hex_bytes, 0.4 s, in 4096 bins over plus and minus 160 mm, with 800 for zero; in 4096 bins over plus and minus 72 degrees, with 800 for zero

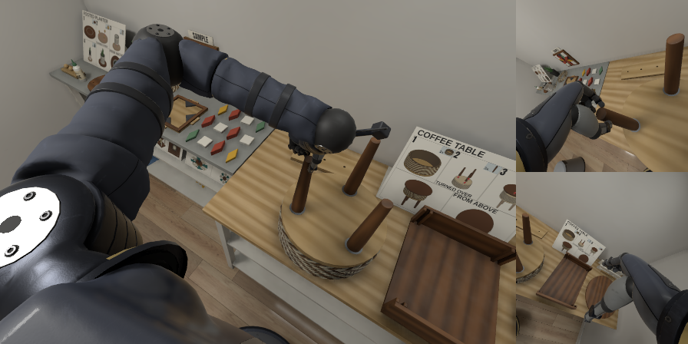R 478 190 54, 0 100 0, 60 0 80, 96, tips 15 -12 123, 21 106 124, 4 106 125, -13 107 122, -28 104 102. L 129 470 408, 1 100 0, 10 0 -99, 19, tips 15 -23 124, 15 -70 126, 6 -44 74, -10 -40 66, -22 -39 59. Base. Head 37 52. Camera 1641, 0 78 62, 100 0 0

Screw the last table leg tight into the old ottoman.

8008008008008008000008008008008008008008008008008008008008008008007FB8057F98057FE55BCEA800800800800800800800800800800800800800800800800800800800800
